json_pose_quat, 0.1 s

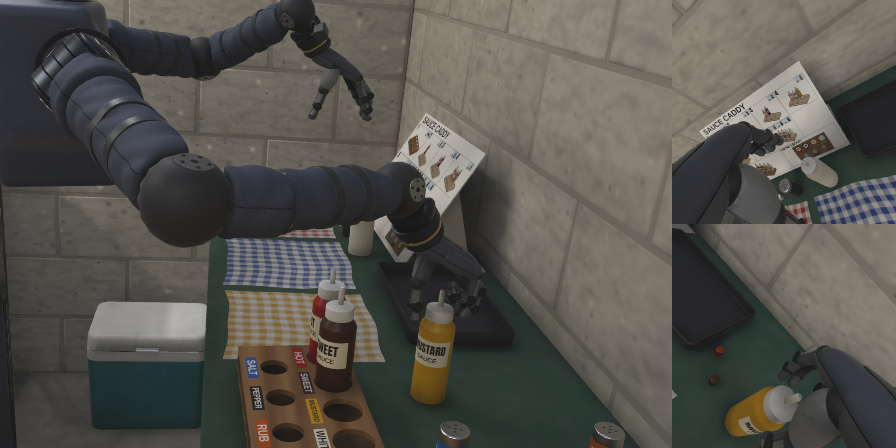R 546 -408 143, 0 0 -100, 100 6 0, 60, tips 15 9 124, 24 84 125, 6 85 126, -10 40 66, -21 39 59. L 577 144 318, 0 0 -100, -100 0 0, 96, tips 15 12 123, 21 -106 124, 4 -106 125, -13 -107 122, -28 -104 102. Base. Camera 33 -1267 605, 35 88 -33, 94 -34 9
{"right": {"position": [0.546, -0.408, 0.143], "rotation": [0.002, -0.685, -0.729, 0.001], "gripper": 0.060, "thumb": [0.015, 0.009, 0.124], "index": [0.024, 0.084, 0.125], "middle": [0.006, 0.085, 0.126], "ring": [-0.010, 0.040, 0.066], "little": [-0.021, 0.039, 0.059]}, "left": {"position": [0.577, 0.144, 0.318], "rotation": [0.001, 0.707, -0.707, 0.000], "gripper": 0.096, "thumb": [0.015, 0.012, 0.123], "index": [0.021, -0.106, 0.124], "middle": [0.004, -0.106, 0.125], "ring": [-0.013, -0.107, 0.122], "little": [-0.028, -0.104, 0.102]}, "base": [0.000, 0.000, 0.000]}

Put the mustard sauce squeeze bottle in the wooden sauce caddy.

{"right": {"gripper": 0.050, "thumb": [0.015, 0.014, 0.124], "index": [0.024, 0.079, 0.125], "middle": [0.006, 0.080, 0.126]}}
